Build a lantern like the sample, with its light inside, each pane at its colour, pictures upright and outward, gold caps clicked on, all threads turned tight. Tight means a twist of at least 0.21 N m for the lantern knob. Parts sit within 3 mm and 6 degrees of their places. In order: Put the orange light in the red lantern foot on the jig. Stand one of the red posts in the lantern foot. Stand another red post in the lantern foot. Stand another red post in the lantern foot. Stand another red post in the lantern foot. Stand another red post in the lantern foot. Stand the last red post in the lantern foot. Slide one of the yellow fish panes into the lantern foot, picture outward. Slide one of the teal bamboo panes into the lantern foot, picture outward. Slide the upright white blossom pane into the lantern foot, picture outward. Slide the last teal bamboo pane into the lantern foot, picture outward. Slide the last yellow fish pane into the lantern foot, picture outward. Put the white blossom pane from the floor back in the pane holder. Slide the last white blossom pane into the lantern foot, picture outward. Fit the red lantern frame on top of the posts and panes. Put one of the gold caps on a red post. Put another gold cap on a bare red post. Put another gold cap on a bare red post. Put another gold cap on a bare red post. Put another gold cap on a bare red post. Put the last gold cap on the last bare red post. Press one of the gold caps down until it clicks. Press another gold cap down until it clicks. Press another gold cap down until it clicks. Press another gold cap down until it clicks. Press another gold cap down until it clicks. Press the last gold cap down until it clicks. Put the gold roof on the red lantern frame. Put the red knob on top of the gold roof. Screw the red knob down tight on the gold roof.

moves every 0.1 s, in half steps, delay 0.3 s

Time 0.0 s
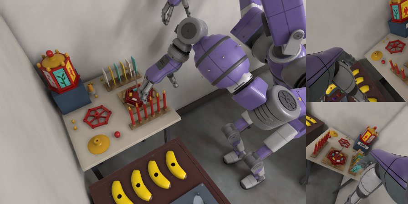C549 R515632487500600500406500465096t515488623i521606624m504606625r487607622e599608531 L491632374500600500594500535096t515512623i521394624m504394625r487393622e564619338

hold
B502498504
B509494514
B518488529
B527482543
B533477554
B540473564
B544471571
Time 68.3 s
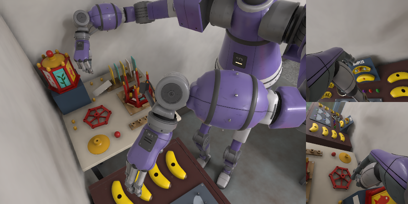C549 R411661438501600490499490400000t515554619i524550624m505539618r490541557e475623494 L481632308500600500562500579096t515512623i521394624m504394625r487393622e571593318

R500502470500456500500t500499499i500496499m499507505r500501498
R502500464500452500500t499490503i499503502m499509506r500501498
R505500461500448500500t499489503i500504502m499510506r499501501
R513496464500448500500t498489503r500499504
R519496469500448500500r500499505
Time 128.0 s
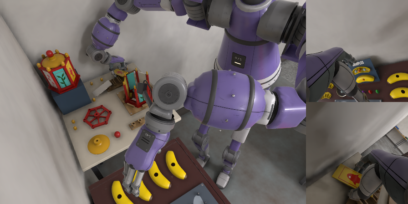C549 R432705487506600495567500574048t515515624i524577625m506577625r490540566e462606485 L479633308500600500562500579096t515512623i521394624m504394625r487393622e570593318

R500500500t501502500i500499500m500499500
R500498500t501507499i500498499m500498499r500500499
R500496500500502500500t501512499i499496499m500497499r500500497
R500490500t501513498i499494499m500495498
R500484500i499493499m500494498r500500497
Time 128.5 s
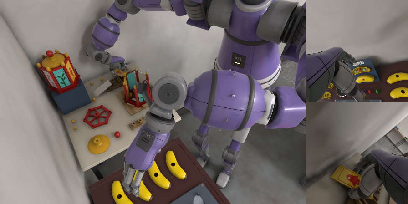C549 R432706488506600496567499574042t515516625i524573626m506572626r490540566e462606485 L479632308500600500562500579096t515512623i521394624m504394625r487393622e570593318

R500476500i500492499m500493498r500500497
R498472499
R500480500t500512498r500500497
hold
Ri499494499m499495499r500501497
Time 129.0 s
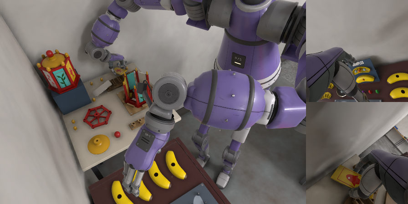C549 R432701488506600496568499574040t515517624i524572625m507572625r490540561e463604487 L479632308500600500562500579096t515512623i521394624m504394625r487393622e570593318

hold
R500498500
R500486500t502513498r500501499
R498474495500494500500
R492472473501468503500
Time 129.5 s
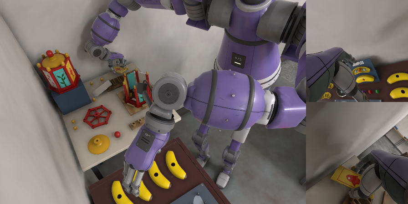C549 R432700488506600496568499574040t514517624i524572626m506572625r490541557e464603489 L479633308500600500562500579096t515512623i521394624m504394625r487393622e570593318

R484478450503442503500r500501499
R478486434502426505500
R475494429501420507500
R475498429500420506500
R476500427500418506500
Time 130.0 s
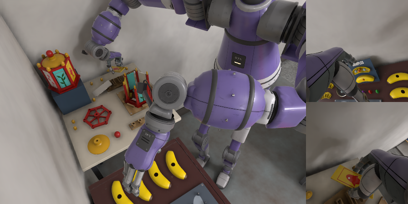C549 R429694481505600498543499590040t515517624i524572626m506572625r490542556e465601491 L479632308500600500562500579096t515512623i521394624m504394625r487393622e570593318

R478502428500420506500
R478502428498422506500
R478500428496420505500
R479500431495418507500
R484502428493418506500
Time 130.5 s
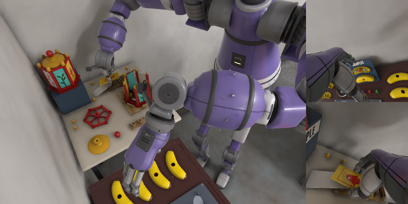C549 R423694461500600500470500595040t515517624i524572626m506572625r490543556e464602488 L479633308500600500562500579096t515512623i521394624m504394625r487393622e570593318

R490502426494420504500
R500502428495420502500
R508502430493422501500
R518502432491422501500
R530502434491418501500
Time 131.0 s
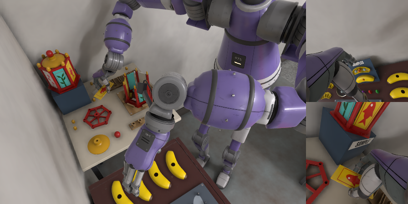C549 R418694441498600495412500548040t515517624i524572626m506572625r490543556e464602489 L479632308500600500562500579096t515512623i521394624m504394625r487393622e570593318

R539502443492420499500
R548502447493420497500
R554502453493420497500
R557502461493422495500
R552502470495434496500
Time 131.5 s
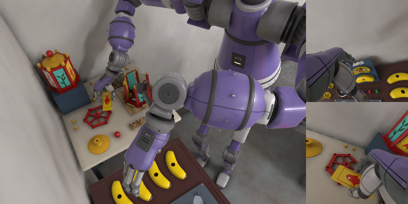C549 R426694423504599489403501476040t515517624i524572626m506572625r490543556e466601492 L479632308500600500562500579096t515512623i521394624m504394625r487393622e570593318

R542500476495446496500
R541502480498450495500
R536500480497454497500
R536502482497458497500
R533502483499458497500
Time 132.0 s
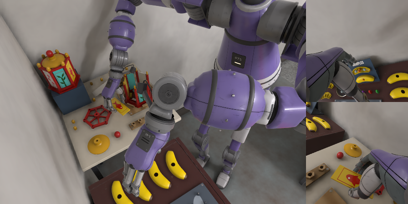C549 R440695414514599491436502423040t515517624i524572626m506572625r490543556e466600493 L479633308500600500562500579096t515512623i521394624m504394625r487393622e570593318

R536502482499456497500
R544504477500446496500t500513498r500501500e482510475
R555506473498436495500
R562506465498424495500
R568514466501418492500
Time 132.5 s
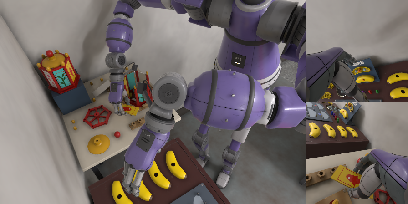C549 R450695409519598496472502404040t515517624i524572626m506572625r490543556e465602490 L479632308500600500562500579096t515512623i521394624m504394625r487393622e570593318

R558520470502426494500
R544528477502434496500e476532427
R528524486502454496500e484520446
R511510494501480498500
hold
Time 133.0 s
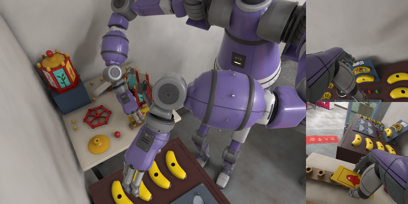C549 R466699402522597511538502407040t514517624i524572626m506572625r490544556e459608477 L479633308500600500562500579096t515512623i521394624m504394625r487393622e570593318

hold
R500502500
R500508500499502502500
R499512502
R499512502497502501500
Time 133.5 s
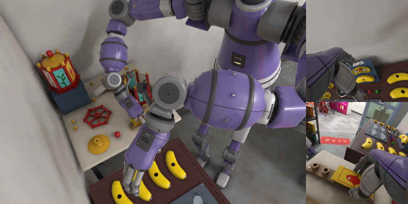C549 R468701401521597515551502414040t514517624i524572626m506572625r490544556e456611469 L479632308500600500562500579096t515512623i521394624m504394625r487393622e570593318

R500510500t502512498i499493498
hold
R500504500
hold
hold
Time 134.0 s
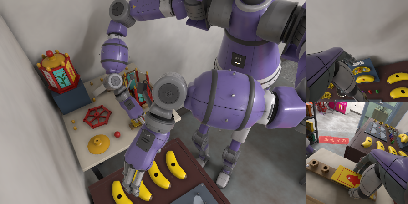C549 R468704401521597513550501413040t514517624i524572625m506572625r490544556e457612469 L479632308500600500562500579096t515512623i521394624m504394625r487393622e570593318

hold
R498496499500498500500
R498494499500492500500
R495494496500480500500
R494496493500468500500
R494498493500464500500
